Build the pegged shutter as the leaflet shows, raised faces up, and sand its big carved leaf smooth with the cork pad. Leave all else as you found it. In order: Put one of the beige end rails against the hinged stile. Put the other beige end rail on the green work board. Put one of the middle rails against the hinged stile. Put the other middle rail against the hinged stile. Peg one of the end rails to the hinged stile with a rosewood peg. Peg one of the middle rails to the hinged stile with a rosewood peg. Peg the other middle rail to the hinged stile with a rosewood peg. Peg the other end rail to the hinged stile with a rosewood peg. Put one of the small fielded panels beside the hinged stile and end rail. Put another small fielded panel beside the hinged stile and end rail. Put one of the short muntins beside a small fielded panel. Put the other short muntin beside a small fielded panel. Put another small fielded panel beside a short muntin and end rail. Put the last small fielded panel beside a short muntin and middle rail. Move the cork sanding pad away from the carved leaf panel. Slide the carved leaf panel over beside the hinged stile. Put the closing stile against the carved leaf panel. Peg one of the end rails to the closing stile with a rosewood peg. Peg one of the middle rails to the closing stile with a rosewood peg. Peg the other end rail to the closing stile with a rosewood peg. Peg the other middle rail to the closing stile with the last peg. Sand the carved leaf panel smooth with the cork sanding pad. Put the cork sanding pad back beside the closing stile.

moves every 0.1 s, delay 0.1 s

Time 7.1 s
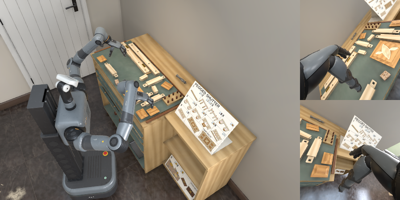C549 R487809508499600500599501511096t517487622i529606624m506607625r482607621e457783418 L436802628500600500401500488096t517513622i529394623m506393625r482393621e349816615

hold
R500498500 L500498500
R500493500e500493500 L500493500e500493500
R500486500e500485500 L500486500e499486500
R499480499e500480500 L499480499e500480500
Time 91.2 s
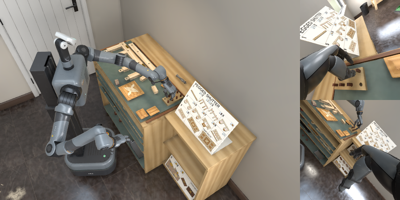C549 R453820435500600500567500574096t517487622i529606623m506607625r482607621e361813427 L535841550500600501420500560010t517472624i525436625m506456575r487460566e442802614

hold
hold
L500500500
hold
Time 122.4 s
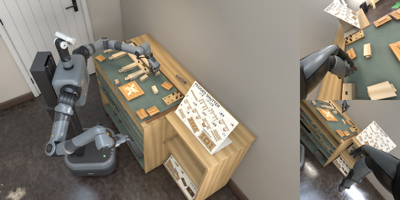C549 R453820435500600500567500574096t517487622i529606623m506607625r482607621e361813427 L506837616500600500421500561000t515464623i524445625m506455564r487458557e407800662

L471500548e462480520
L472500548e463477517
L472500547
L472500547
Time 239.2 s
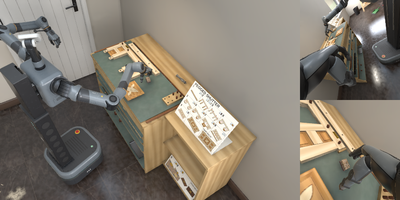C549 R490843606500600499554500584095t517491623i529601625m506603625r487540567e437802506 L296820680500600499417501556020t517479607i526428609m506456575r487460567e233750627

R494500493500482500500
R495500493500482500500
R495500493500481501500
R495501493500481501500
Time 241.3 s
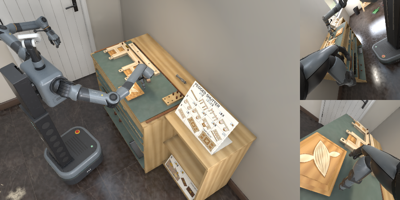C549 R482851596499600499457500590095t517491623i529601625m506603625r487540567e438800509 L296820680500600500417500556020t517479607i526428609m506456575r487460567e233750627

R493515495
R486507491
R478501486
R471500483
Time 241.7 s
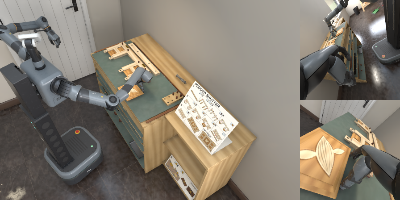C549 R478857593499600499457501590095t516491623i529602625m506603625r487540567e436803506 L296820680500600499417501556020t517479607i526428609m506456575r487460567e233750627

R470500482t501500500
R473500484i500502499
R483499491
R494500497
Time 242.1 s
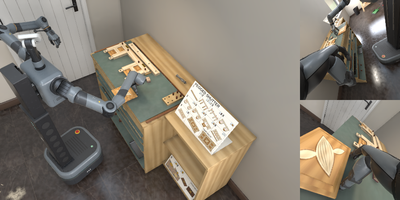C549 R466857586500600499457501590094t517491623i529601625m506603625r487540567e434802492 L296820680500600499417501556020t517479607i526428609m506456575r487460567e233750627

hold
hold
R502498501
R502494501i500503499
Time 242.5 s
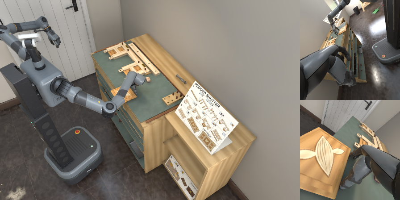C549 R466857586499600499457500590094t517491623i528599626m506603625r487540567e433802491 L296820680500600499417500556020t517479607i526428609m506456575r487460567e233750627

R501480500
R499467497499503500500
R497469492500509500500
R496479488500515500500e495480474
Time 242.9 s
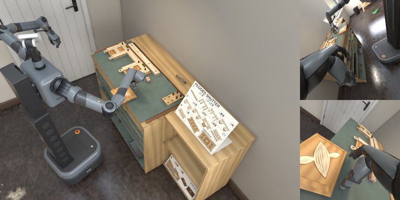C549 R466847586499600499460501592094t517491623i528599626m506603625r487540567e434799490 L296820680500600499417500556020t517479607i526428609m506456575r487460567e233750627

R496489486500518500500
R497495485500519500500
R497499486500519500500
R498500486500518500500
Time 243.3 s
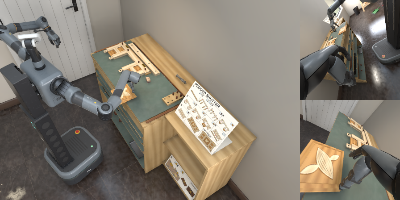C549 R464843579499600499486501599094t517491623i528599626m506603625r487540567e431791478 L296820680500600499417501556020t517479607i526428609m506456575r487460567e233750627

R498501486500518500500
R497500486501519500500
R497501486501519500500
R497501486500518500500
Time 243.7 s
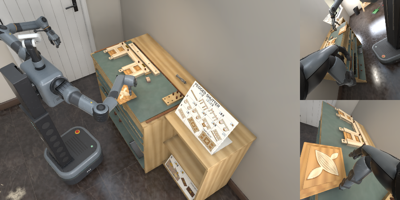C549 R464843573499600499515501599094t517491623i528599626m506603625r487540567e427782470 L296820680500600499417501556020t517479607i526428609m506456575r487460567e233750627

R497500486500518500500
R497500486500519500500
R497501486500519500500
R497501487500518500500
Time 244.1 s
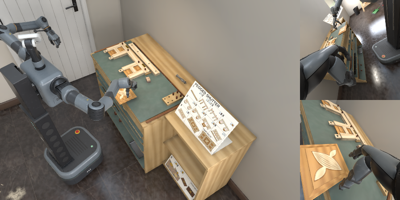C549 R463843567500600499542501591094t517491623i528600626m506603625r487540567e423771465 L296820680500600499417501556020t517479607i526428609m506456575r487460567e233750627

R497501487500518500500e492496493
R497501487500519500500
R498500486500519500500
R498500485500519500500
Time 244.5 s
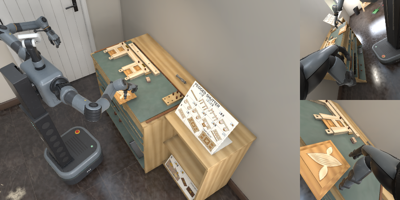C549 R462843561500600499565501576094t517491623i528600625m506603625r487540567e419769461 L296820680500600499417501556020t517479607i526428609m506456575r487460567e233750627

R498501485500519500500
R498501486500519500500
R498500487500519500500
R497500487500517500500e495505496
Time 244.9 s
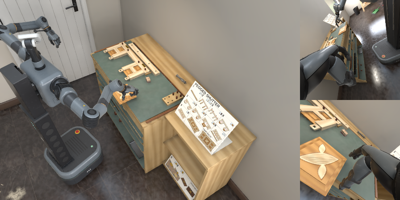C549 R461843555500600500584500554094t517491623i528600625m506603625r487540567e415777456 L296820680500600499417501556020t517479607i526428609m506456575r487460567e233750627

R498501492499510500500e499501499
R499501497e501499500
Re501500500
R500499500500500500500
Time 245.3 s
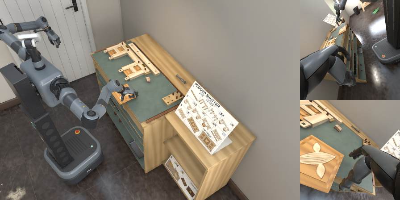C549 R460844552500600499590500543094t517491623i528600625m506603625r487540567e414779455 L296820680500600500417500556020t517479607i526428609m506456575r487460567e233750627

hold
R500500500
hold
hold
R500515499500501500500
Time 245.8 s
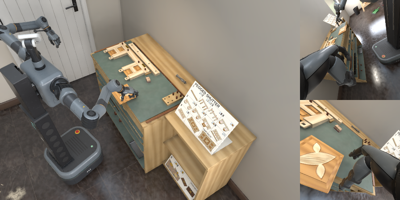C549 R460843552500600500590500543094t517491623i528600625m506603625r487540567e414779455 L296820680500600500417500556020t517479607i526428609m506456575r487460567e233750627

R499529498
R499530499500501500500
R499524501
R496515506
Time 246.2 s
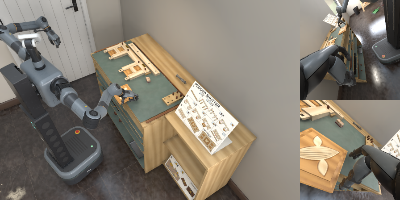C549 R460855552500600499591501542094t517491623i528600625m506603625r487540567e416782457 L296820680500600500417500556020t517479607i526428609m506456575r487460567e233750627

R493507512
R488502521
R484501528i500503499
R482500532
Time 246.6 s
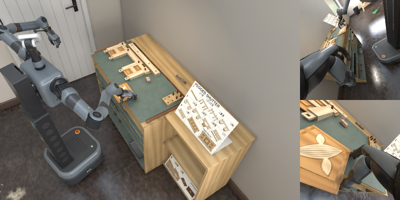C549 R455857560500600499591500542094t517491623i529601625m506603625r487540567e419791461 L296820680500600500417500556020t517479607i526428609m506456575r487460567e233750627

R481500533
R481500532i500503499
R481499532
R482499531i500503499e509523528
